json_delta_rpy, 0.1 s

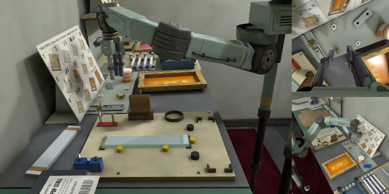R 750 -89 112, 0 0 -100, -39 -92 0, 37. Base. Camera 529 888 454, 9 -90 -42, -100 -7 -7

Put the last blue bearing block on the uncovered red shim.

{"arm": {"position": {"x": 0.2, "y": -24.2, "z": -0.6}, "rotation": {"roll": -0.4, "pitch": 0.0, "yaw": -0.8}}}
